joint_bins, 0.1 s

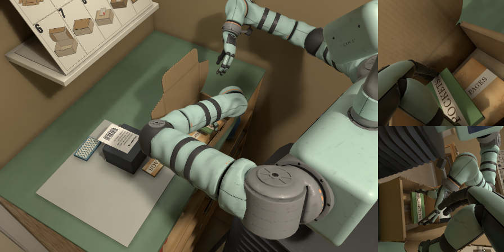R joints 59 47 -35 73 -102 115 31, 509 -170 998, 16 42 -89, -73 66 18, 57, tips 13 5 104, 18 74 105, 3 74 105. L joints 77 21 -86 100 71 -111 146, 443 -27 872, 1 1 -100, -99 -17 -1, 81, tips 14 14 101, 18 -94 102, 3 -94 104. Torso joints 277. Base. Camera 4 512 1695, 43 -46 -77, -70 -71 3

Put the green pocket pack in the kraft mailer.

128 128 128 128 128 128 128 182 128 128 128 128 128 128 128 128 128 125 126 126 124 123 131 127 253 127 128 128 128 128 128 129 129 129 128 128 128 128
